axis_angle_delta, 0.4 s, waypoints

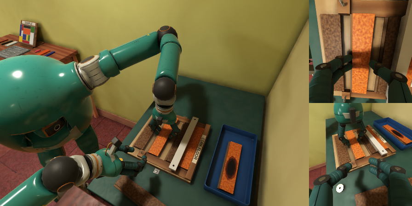R 399 247 82, -18 77 -62, 97 22 0, 38, tips 0 -29 145, 12 27 146, -12 27 146. L 331 397 24, -6 2 -100, 84 54 -4, 37, tips 0 28 145, 12 -26 146, -12 -26 146. Base. Camera 700 172 585, -66 34 -68, 49 87 -5

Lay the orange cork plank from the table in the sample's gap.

right position: -0.1 0.1 0.0; gripper: 3.8; thumb: 0.0 0.0 0.0; index: 0.0 0.0 0.0; middle: 0.0 0.0 0.0
left position: 0.0 0.0 -0.5; rotation: -0.83 -0.56 0.00 2.7; gripper: 2.2; thumb: 0.0 -0.6 -0.1; index: 0.0 0.7 -0.2; middle: 0.0 0.6 -0.1
base: 0.0 0.0 0.0
